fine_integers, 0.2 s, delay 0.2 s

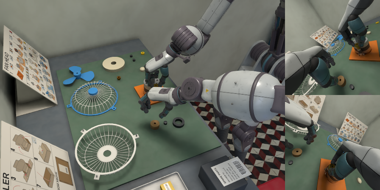R 556 -77 107, 0 1 -100, 93 -37 0, 5, tips 20 39 153, 24 75 153, 9 54 83. L 632 72 103, 14 -15 -98, -65 73 -21, 44, tips 21 -26 153, 34 -90 154, 9 -90 154. Base. Camera 943 701 844, -28 -68 -68, -92 40 -2
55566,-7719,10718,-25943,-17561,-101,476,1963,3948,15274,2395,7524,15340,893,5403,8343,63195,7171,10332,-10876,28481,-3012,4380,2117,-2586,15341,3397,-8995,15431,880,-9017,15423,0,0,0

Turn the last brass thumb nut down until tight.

55566,-7712,10715,-25833,-17742,-83,471,1885,3950,15272,2389,7642,15338,895,5398,8440,63206,7208,10328,-10880,28480,-3017,4371,2109,-2588,15345,3399,-8992,15433,876,-9007,15422,-1,12,-3
